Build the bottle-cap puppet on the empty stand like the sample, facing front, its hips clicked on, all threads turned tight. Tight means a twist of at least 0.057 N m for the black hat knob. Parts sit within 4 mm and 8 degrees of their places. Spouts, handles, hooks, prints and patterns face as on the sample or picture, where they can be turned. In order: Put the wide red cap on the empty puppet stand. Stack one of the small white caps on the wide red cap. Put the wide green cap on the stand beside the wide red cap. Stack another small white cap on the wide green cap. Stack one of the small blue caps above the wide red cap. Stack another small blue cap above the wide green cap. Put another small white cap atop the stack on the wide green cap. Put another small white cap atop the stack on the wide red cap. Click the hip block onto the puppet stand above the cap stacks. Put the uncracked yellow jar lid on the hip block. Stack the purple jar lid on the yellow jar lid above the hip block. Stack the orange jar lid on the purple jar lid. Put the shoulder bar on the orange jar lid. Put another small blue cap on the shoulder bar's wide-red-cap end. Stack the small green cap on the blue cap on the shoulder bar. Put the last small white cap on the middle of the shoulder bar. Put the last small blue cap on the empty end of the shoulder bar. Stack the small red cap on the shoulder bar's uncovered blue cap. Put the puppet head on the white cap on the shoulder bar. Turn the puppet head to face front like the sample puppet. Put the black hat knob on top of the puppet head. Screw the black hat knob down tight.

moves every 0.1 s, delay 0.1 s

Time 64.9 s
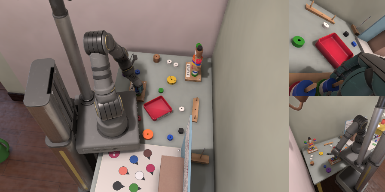C555 R492787459503600503561500421024t512519605i518555606m503556605e458677432

Rt500498500i500503500m500503500
Rt501495500i500507500m500506500
Ri500508499m500506500
Rt501498499i500506499
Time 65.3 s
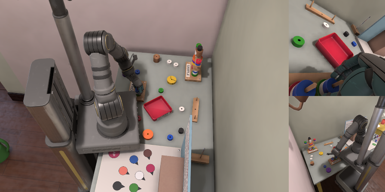C555 R492787459503600503561500421030t512517605i518559606m503559605e458677432

Ri500502499
hold
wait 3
R504491500500499500500
R511483502500496500500t500499500i500502500m500502500
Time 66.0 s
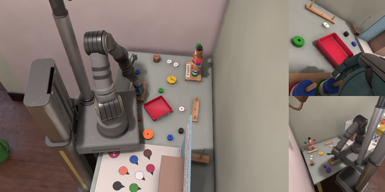C555 R492787459503600503561500421036t513515604i518564605m503563605e458677432

R528481506500491501500
R545486510500485501500i500501500
R557494516500481501500
R561498520499478500500
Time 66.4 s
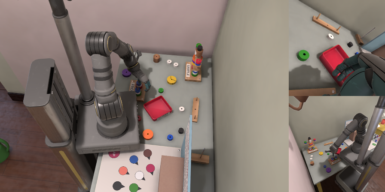C555 R502782461501600503570501429038t513514604i518565605m503565605e461675429

R560501525499477500500
R557502529499477500500
R552502535500476500500
R548502539500476500500
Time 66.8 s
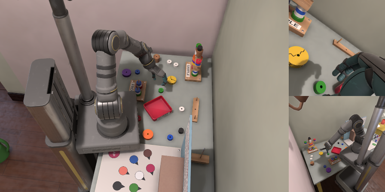C555 R522782470500600501586501450038t513514604i518565605m503565605e466678434

R543502545500476500500
R539502549500477500500
R534502554500477499500
R529502557500477499500
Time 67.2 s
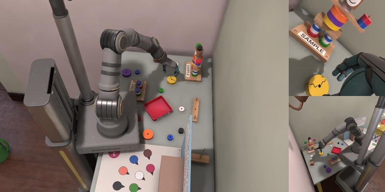C555 R537782486499600500597501476038t513514604i518565605m503565605e472684441

R524504560500477500500
R519507558501479500500
R514512545501484500500
R508516530501489500500
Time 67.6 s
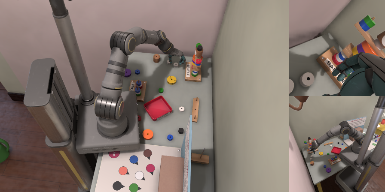C555 R545784506500600499600500501038t513514604i518565605m503565605e480693448

R503513514
R501508505
R500502501
hold
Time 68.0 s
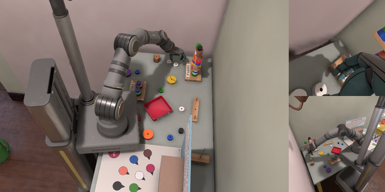C555 R546788511500600499600500508038t513514604i518565605m503565605e483699452

hold
R500505499
R500511499
R501517499
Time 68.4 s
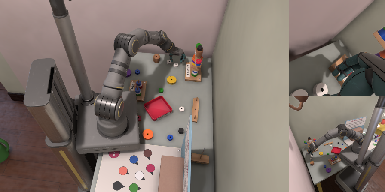C555 R546789512500600500600500508038t513514604i518565605m503565605e483699452

R501519500t500503500i500498500m501497500
R501519499t500505500i500495500m501495500
R500516500m500495500
R500510499t500504500i500495500m500495500
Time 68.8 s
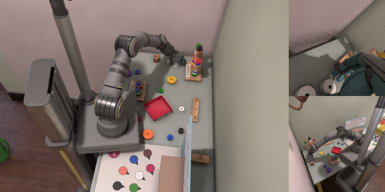C555 R546795512500600500600500508034t513516604i518563605m504563605e483703454

Rt500503500i500496500m500495500
Rt500503500i500496500m500495500
Rt500503500i500496500m500495500
Rt500499500i500496500m500499500
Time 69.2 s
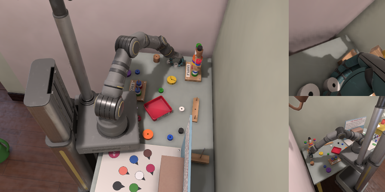C555 R546798512500600500600500508025t513520604i518557605m504556605e483705455

R500498499i500499500m500499500
R500490499t500505499i500499499m500498499
R500479499t500507499i500499499
R496464495501501500500t500506499
